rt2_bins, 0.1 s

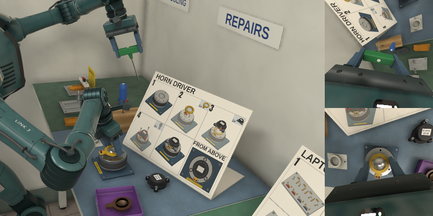R 434 -78 76, 30 16 -94, 48 -87 1, 55. L 511 149 337, 34 -6 -94, -87 36 -34, 75. Base. Camera 293 -1089 707, 25 87 -42, 97 -24 9

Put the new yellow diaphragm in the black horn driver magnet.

0 128 127 126 128 128 128 151 128 128 128 128 128 128 103 128 128 128
